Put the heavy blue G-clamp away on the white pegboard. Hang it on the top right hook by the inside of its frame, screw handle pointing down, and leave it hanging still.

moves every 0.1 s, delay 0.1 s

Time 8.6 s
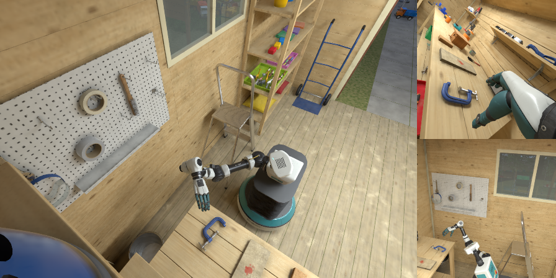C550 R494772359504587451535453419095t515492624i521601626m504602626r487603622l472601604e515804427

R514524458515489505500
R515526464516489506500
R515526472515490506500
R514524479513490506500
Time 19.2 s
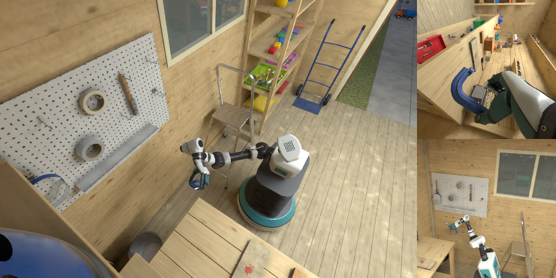C550 R483751379458559431583494445064t514502625i520581625m504580625r488586622l473589609e515786444

R502474501t499543494e507473505
R502474501e506473504
R502476500e506475504
R502475500e506474504
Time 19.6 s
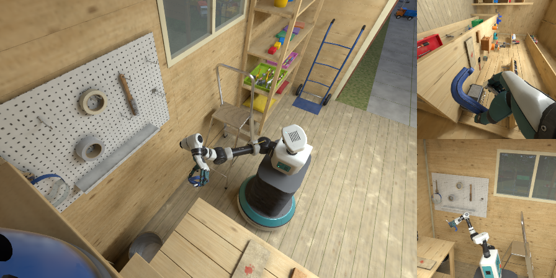C550 R483741379458559431583494445064t514502625i520581625m504580625r488586622l473589609e518774446

R502476501e506475505
R502476501e506475505
R502477500e506475505
R502474500e506472504
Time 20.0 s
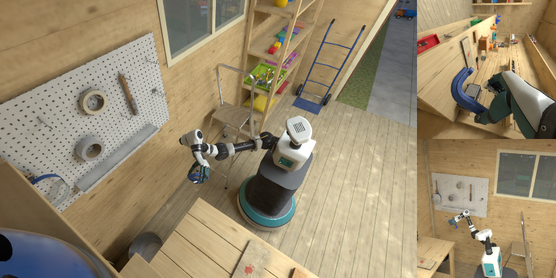C550 R483733379458559431583495444064t514502625i520581625m504580625r488586622l473589609e520764447

R503475500e506473504
R502474501e506472504
R502475501e505473504
R502475500e505473503
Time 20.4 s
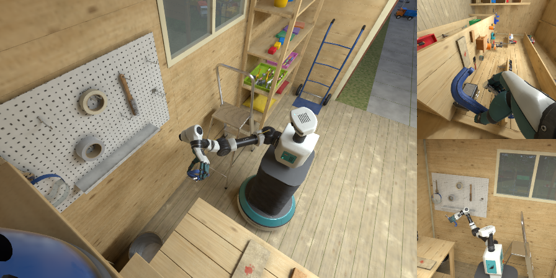C550 R483725379458559431583494445064t514502625i520581625m504580625r488586622l473589609e522753448

R502476500t500543494m500491498r499494499l499498501e505474503
R502477500e505475503
R502478501e504475503
R503479501e504476503
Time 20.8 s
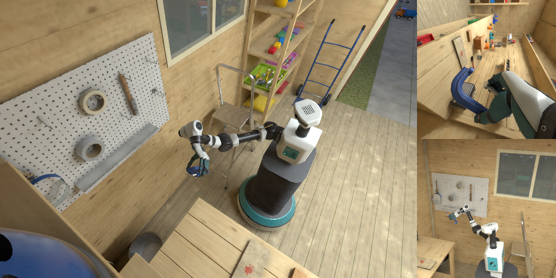C550 R483716379458559431583494445064t514502625i520581625m504580625r488586621l472589609e524743449

R503477501e504475503
R502477500e504474503
R502475500e504472503
R502474500e504471503
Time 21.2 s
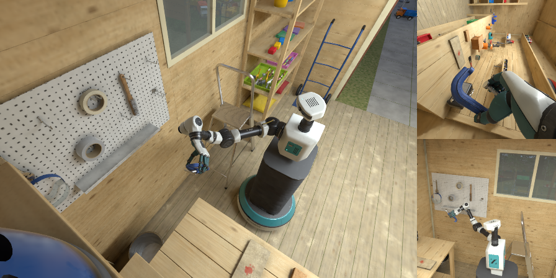C550 R483708379458559431583494445064t515502625i520581625m504580625r488586621l472589609e526734450

R502474500e504471503
R502475500e504472503
R502475500e504472503
R503475501e503472503
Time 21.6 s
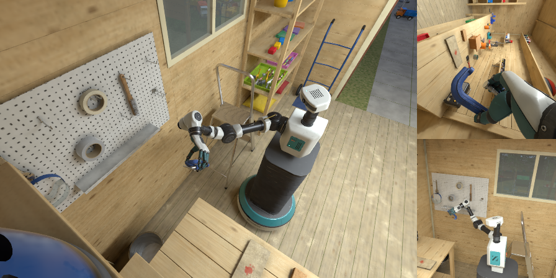C550 R483699379458559431583494445064t515502625i520581625m504580625r488586621l472589609e528723451

R503474501e503471503
R502473501e503470502
R502476500t498542494l501498501e503473502
R502477500e502473502
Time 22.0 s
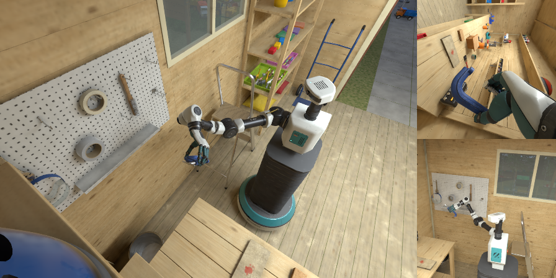C550 R483691379458559431583494445064t515502625i520581625m504580625r488586621l472589609e529712451

R502474500e502472502
R503476501e502474502
R503478501e502476502
R502478500e501475502
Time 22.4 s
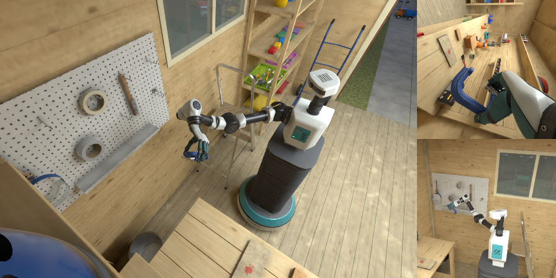C550 R482682378458559431583494445064t515502625i520581625m504580625r488586621l473589609e530702452

R502477500e501474502
R503479500501500500500e501477502
R503482501e500481502
R503486501e500485502
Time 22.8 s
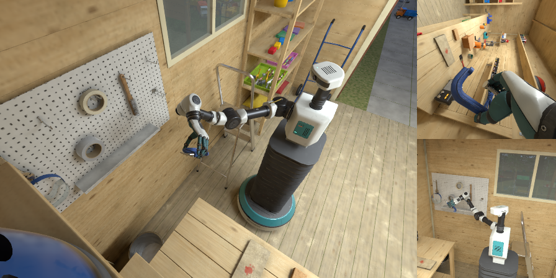C550 R482674378458559431583495445064t515502625i520581625m504580625r488586621l473589609e531693452

R502489501
R502492501i501481498r499494500l500496501e499492501
hold
R503495501
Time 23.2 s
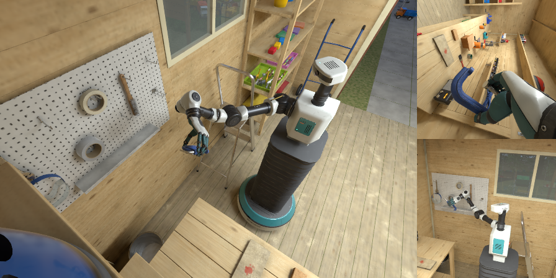C550 R482671378458560432583495445064t515502625i521581625m504580625r488586621l473589609e531690452

hold
hold
hold
R501498501496499499500
R499500502493498498500
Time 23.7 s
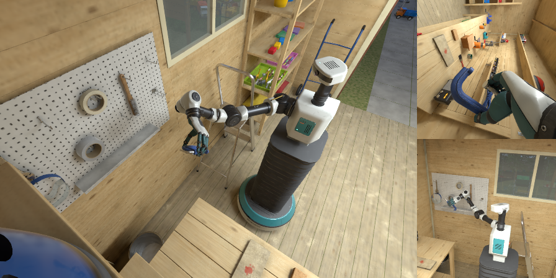C550 R482671378458560432583495445064t515502625i521581625m504580625r488586621l473589609e531689452

R496502503488497496500
R494501504485497496500
R492501505483498496500
R492498506482498496500
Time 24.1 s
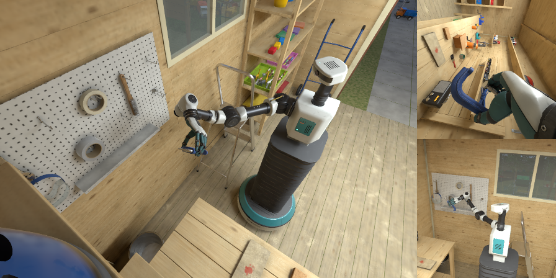C550 R480672378463551423584484449064t515502625i521581625m504580625r488586621l473589609e530694455

R493496508482498496500
R494495509482498497500
R493494509482499497500
R493492510481500497500
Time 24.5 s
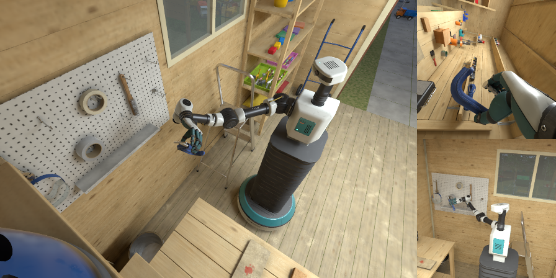C550 R477671380468533411584468457064t515502625i521580625m504580625r488586621l473589609e529701459

R493491511481501497500
R494490512481501497500
R494489513481501497500
R494488513481501497500
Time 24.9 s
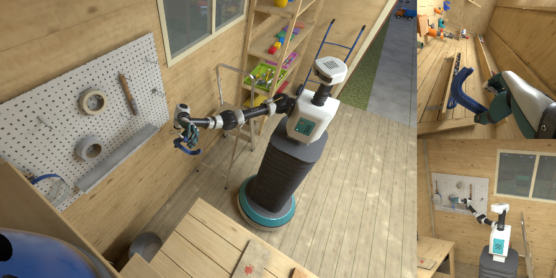C550 R473668384468511406582454467063t515502625i521580625m504579625r488586621l473589609e529707461

R495488513481501498500
R496488513481501498500
R497488514481501498500
R498487514481501497500
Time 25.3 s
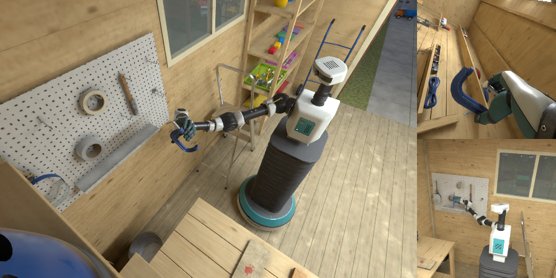C550 R469664389467488406580444479063t515502625i521580625m504579625r488586621l473589609e530713462

R498487515480501497500
R499487515480502497500
R499488515480502498500
R500488515480502498500t498541495i501483498m500493499r498494500l500495501
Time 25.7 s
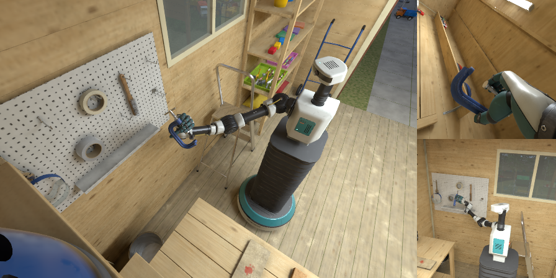C550 R467659395465465413577437494063t515501625i521580625m504579625r488586621l473589609e532718462

R501487515479501497500
R503488514479501497500
R503487515479501497500
R504488515479501497500
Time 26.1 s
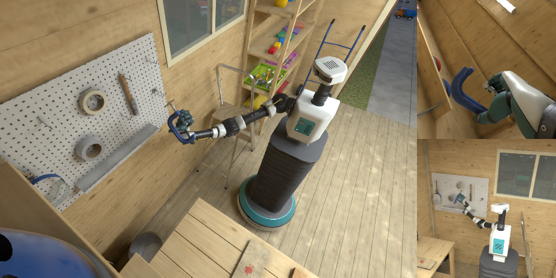C550 R466655401461445426575434510063t515501625i521580625m504579625r488585621l473589609e534722460

R504488516479501496500
R504488515479501496500
R504488515479501496500
R504488515479501496500
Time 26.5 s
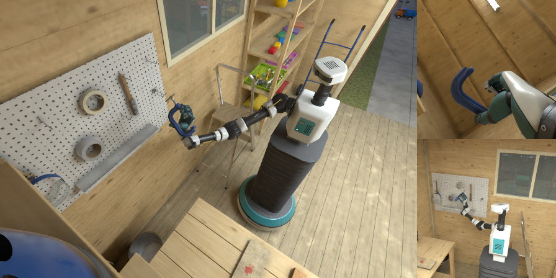C550 R466651408457428445571436528063t514501625i521579625m504578625r488585621l473589609e536726457

R505489516480501495500
R504489517480501495500
R504490517479501494500
R503489517479501494500
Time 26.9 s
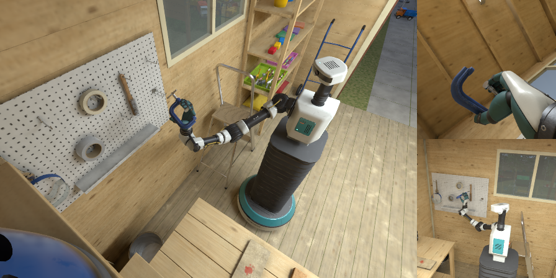C550 R467648415451419467568441544063t514501625i521579625m504578625r488585621l473589609e539727453

R504490516480501494500
R503490517480500493500
R502491517480500493500
R501491518480500492500t500541495l500494501
